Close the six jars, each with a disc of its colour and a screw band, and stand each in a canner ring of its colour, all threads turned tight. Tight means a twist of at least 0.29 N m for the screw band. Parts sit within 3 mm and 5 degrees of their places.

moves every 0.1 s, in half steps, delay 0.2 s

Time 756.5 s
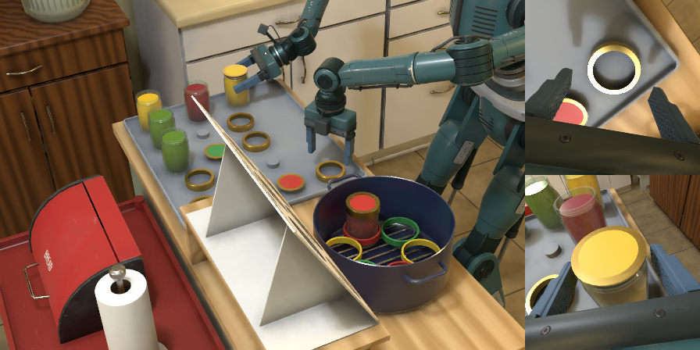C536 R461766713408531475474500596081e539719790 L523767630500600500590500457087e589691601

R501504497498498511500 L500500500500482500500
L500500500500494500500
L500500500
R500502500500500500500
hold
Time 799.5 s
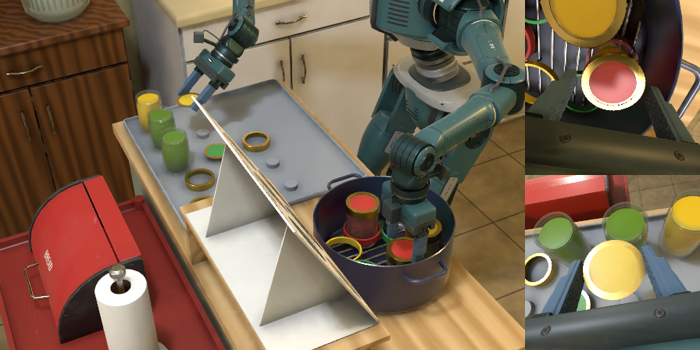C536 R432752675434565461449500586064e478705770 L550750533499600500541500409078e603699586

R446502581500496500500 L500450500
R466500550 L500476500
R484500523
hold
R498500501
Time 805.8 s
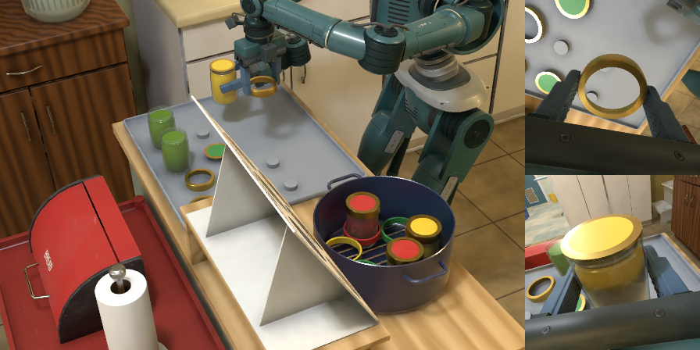C536 R460746683406520472471499596066e488738767 L484730655500600501583500556071e544687615

R513498501 L464500603
L475502573
L486502536
L495500513
hold
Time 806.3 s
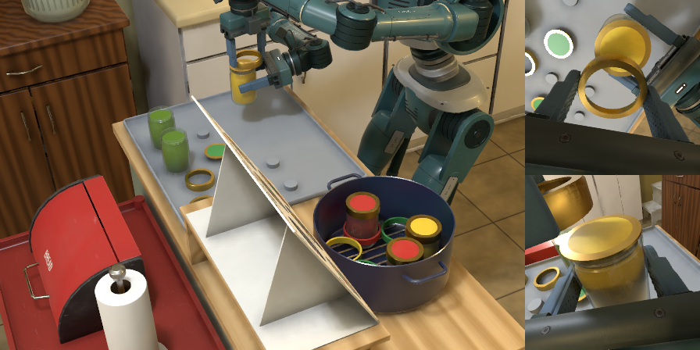C536 R467746682405519476475500597066e489740764 L475727679500600500583500556071e533685633

hold
hold
hold
L502500499
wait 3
L497500509
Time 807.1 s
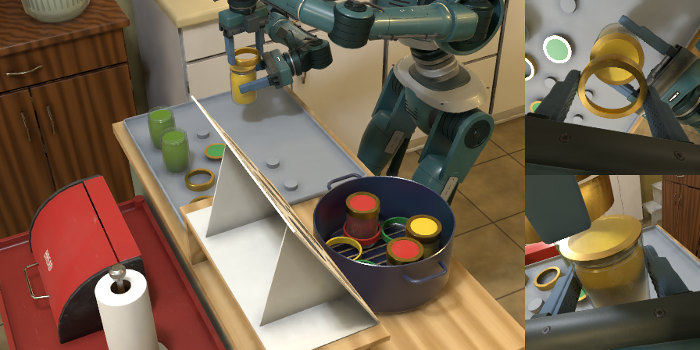C536 R467746682405519476475500597066e489740764 L475727680500600500583500556071e533685633

L492500517
L487502521
L489506520
L493516512
L498524504
L500530500
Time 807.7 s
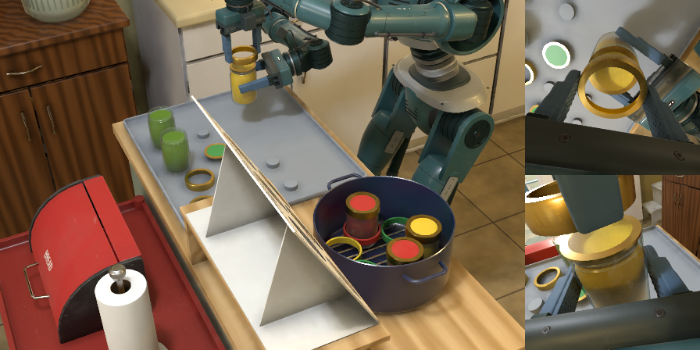C536 R467746682405519476475500597066e489740764 L473728684500600500583500555071e531685638

L500530500
L500524500
L500516500500502500500
R500498500500496500500 L501506502500510500500
R501498497500490500500 L501504502500522500500
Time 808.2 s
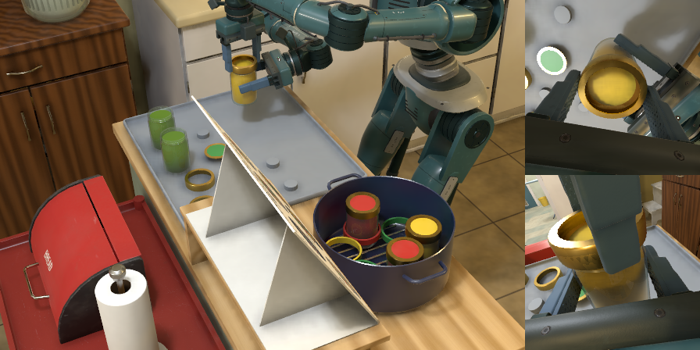C536 R467746682405519476475500597066e489740764 L473735684500600500583500556071e531689637

R501496497500480500500 L501504502500550500500
R499498496500468500500 L501504502499580498500
R501498494500460500500 L501504502499602498500
R501498494500456500500 L501504502499612498500
R501498494500454500500 L503502501499616498500
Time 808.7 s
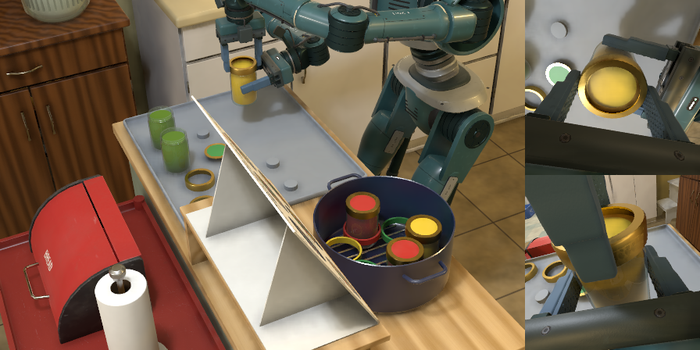C536 R467746681411519459459500591066e488736775 L472736684500600500599500516070e531689637

R502496496498452501500 L503502501497618499500
R502498496498454501500 L504502502496616498500
R502498496500454500500 L503502501496618498500
R502498496500454500500 L503502501498618497500
R503498498500454500500 L503502501498616497500
